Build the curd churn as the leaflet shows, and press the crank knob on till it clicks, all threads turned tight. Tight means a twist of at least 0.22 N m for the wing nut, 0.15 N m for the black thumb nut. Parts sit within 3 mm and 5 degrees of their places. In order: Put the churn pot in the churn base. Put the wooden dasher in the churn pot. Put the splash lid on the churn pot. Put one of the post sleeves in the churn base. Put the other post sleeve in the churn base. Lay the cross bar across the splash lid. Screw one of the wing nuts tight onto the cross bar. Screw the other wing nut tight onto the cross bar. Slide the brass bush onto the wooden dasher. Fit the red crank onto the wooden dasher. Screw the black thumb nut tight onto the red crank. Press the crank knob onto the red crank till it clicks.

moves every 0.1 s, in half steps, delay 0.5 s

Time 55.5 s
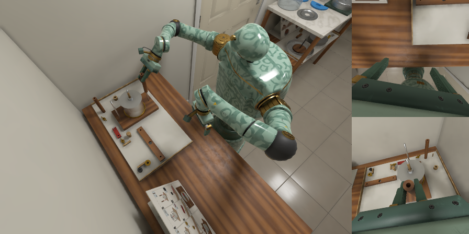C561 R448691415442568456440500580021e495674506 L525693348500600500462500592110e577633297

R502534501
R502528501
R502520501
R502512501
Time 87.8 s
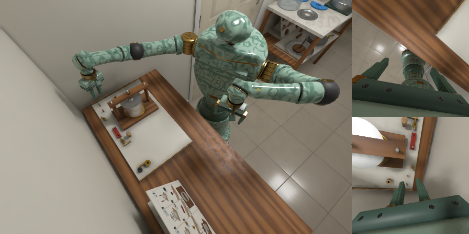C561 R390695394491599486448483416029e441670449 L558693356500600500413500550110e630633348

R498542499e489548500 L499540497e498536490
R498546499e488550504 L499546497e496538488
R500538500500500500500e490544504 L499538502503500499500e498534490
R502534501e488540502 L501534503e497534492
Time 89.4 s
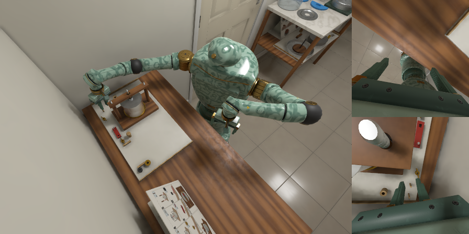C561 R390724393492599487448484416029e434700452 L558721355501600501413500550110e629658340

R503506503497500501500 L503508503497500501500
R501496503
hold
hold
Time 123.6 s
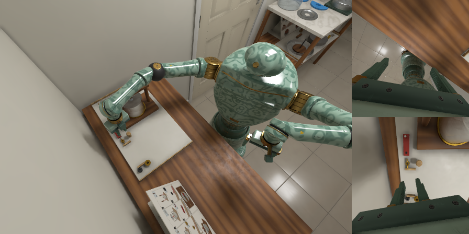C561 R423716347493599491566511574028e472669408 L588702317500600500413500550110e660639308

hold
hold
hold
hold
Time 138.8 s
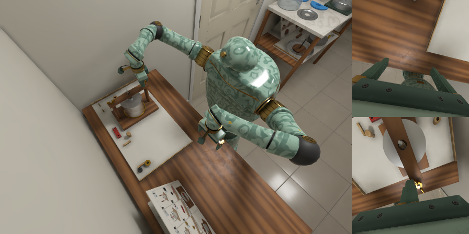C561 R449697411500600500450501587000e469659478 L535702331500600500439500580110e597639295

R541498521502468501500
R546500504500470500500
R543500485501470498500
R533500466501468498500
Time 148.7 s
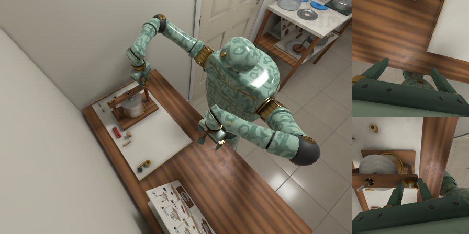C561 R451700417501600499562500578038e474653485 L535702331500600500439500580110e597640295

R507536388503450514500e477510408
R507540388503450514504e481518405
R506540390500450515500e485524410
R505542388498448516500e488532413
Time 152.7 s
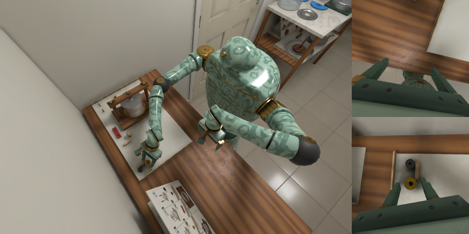C561 R456744315472589465421500561053e477690406 L535702331500600500439500580110e597639295

R502498501500500500490
hold
hold
hold
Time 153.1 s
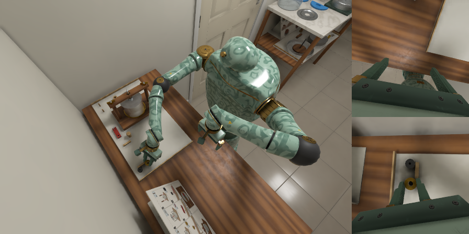C561 R456744315473589465421500561030e477690406 L535702331500600500439500580110e597639295

hold
R497472507500502500500e492478508
R494444519
R489432543500504500500
R481430566500506500500
R474430584501508498500
R469430595501508498500
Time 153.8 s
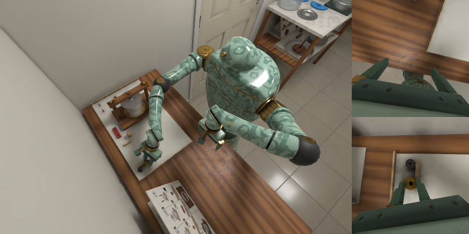C561 R456744315473590465421500561030e477690406 L535702331500600500439500580110e597639295

R469430600502508501500
R471430603503510499500
R470430604501510498500
R468432604501508498500
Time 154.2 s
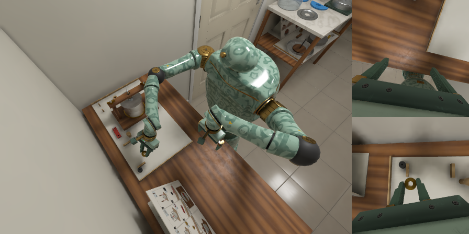C561 R452728326471589465423500564030e471682415 L535702331500600500439500580110e597640295

R468432604503510499500e499464586
R469432602503510499500e505464582
R469432602502510501500
R468432604500510500500
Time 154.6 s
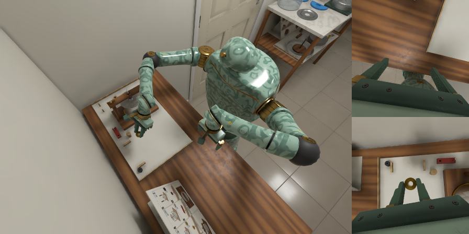C561 R445713348469589467428500569030e464673435 L535702331500600500439500580110e597640295

R469436600501508498500
R473442593503508499500
R475454581502508501500
R480470570500506500500
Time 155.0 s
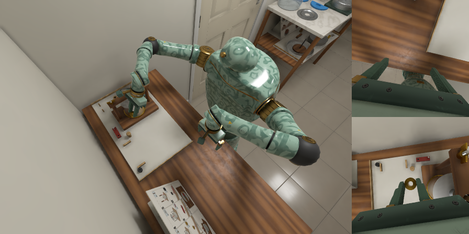C561 R438698370467589470433500574030e463666455 L535702331500600500439500580110e597640295

R486494550
R490510530502502501500
R496512514502502501500
hold
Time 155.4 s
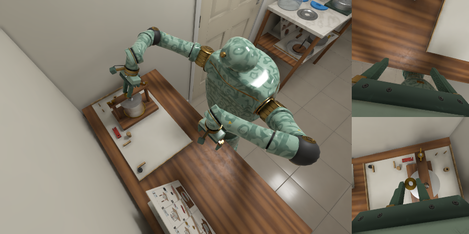C561 R432685391465589472437500578030e466662471 L535702331500600500439500580110e597640295

R502498501
hold
hold
R502504501
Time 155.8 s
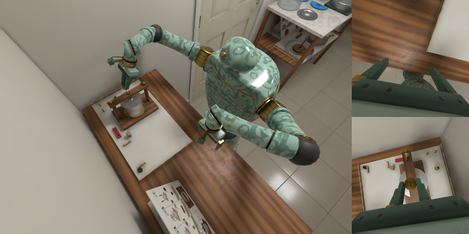C561 R429684400465589473439500579030e468664479 L535702331500600500439500580110e597640295

R504508502498500499500
R502508501
R502510501
R503510499
R502510501
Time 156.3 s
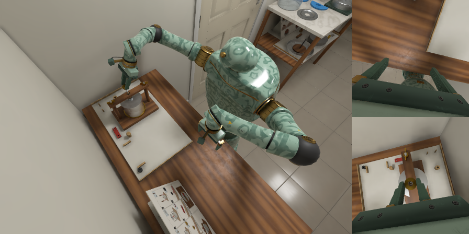C561 R429685400464589473439500580030e468664479 L535702331500600500439500580110e597640295

R502510501
R500510500
R500508500
R502508501
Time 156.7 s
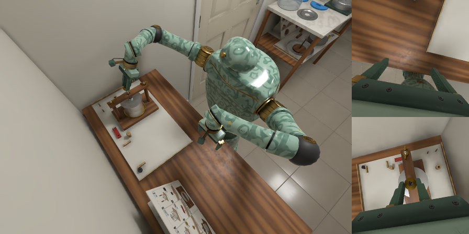C561 R429687401465589472439501579030e468665480 L535702331500600500439500580110e597640295

R502510501
R502510501
R502510501
R502510501
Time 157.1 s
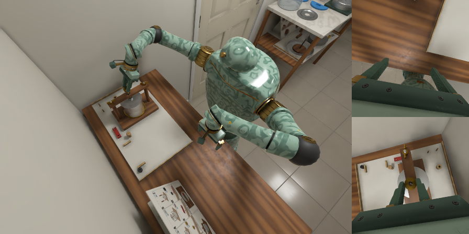C561 R429690400465589472439501580030e467667480 L535702331500600500439500580110e597640295

R502510501
R502510501
hold
hold
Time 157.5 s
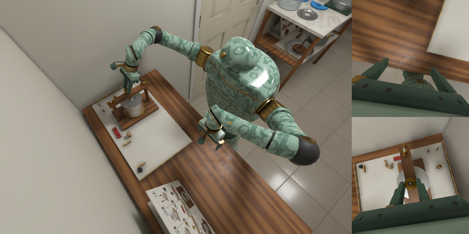C561 R429693400465589472439501580030e467668481 L535702331500600500439500580110e597640295

hold
R502500501
R501502503
R501504503
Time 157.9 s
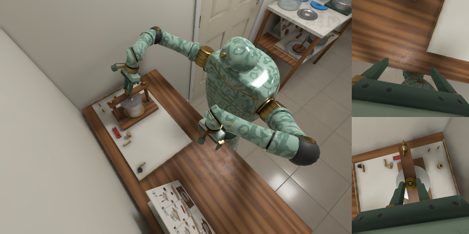C561 R429695400465589472439501580030e467669482 L535702331500600500439500580110e597640295

R502506501
R502506501
R502508501
R500510500
R500510500
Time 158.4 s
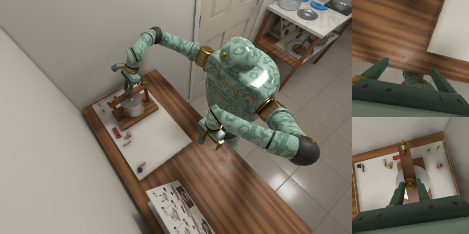C561 R429695400465589472439501580030e467669482 L535702331500600500439500580110e597640295

R502508501
hold
hold
hold
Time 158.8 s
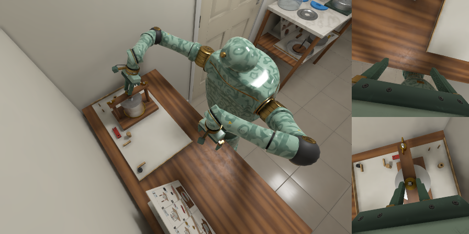C561 R429698401465589472439501580030e467670482 L535702331500600500439500580110e597640295

R502502501500500500514
hold
R500500500
hold
hold
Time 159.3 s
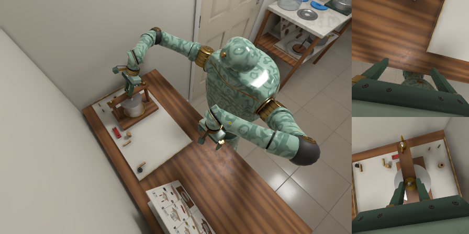C561 R429699401464589472439501580030e467671483 L535702331500600500439500580110e597640295

hold
R502472501
R502446501
R502434501
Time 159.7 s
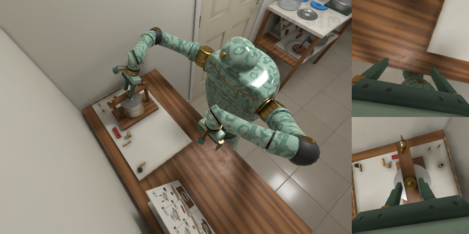C561 R429699401464589472439500580044e467671483 L535702331500600500439500580110e597640295

R502434501500500500503
R500446500
R500462500
R500478500
hold
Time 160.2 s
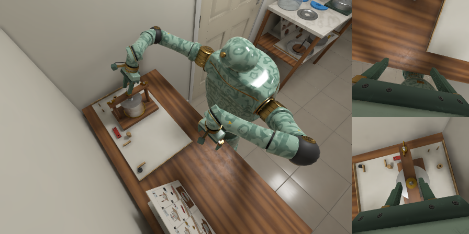C561 R430692401464589472439501579044e467669482 L535702331500600500439500580110e597640295

hold
hold
hold
hold
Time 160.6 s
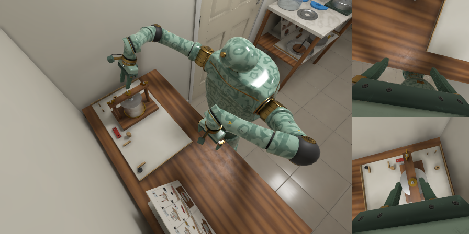C561 R430681400465589472439501579047e468663479 L535702331500600500439500580110e597640295

B499500503
B498501512
B496502524
B493502536
B490502547
B488503556
B487504563
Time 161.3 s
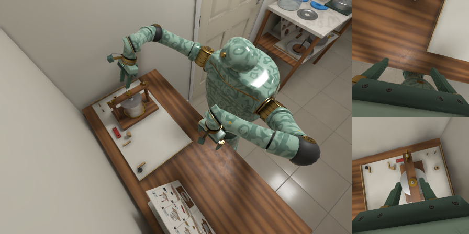C561 R429681400465589472439501579047e468663478 L535702331500600500439500579110e598640295

B486504570
R502498501 B486504574
B485504574
B485504573
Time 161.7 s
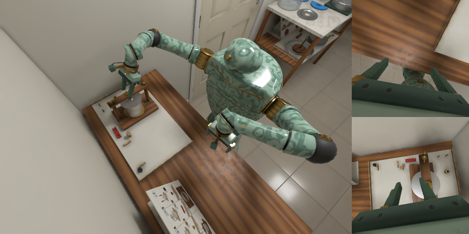C561 R435681384468589468431501572047e465663466 L548702327500600500431500572110e614640298

B486504569
B487503564
B489503557
B491503548
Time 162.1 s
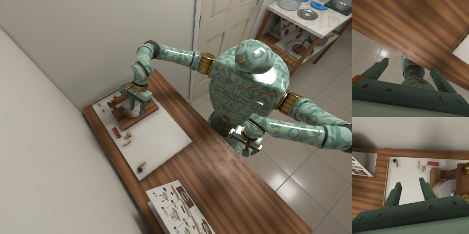C561 R452681354475589463417501556047e464663440 L574702322500600500417500556110e644640307

B493502536
B495502525
B497501512
hold
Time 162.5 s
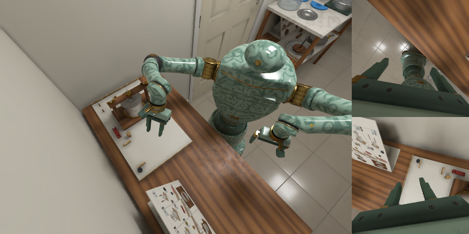C561 R472681331483589459408501540047e468663415 L598702322500600500408500540110e673640323

hold
hold
hold
hold
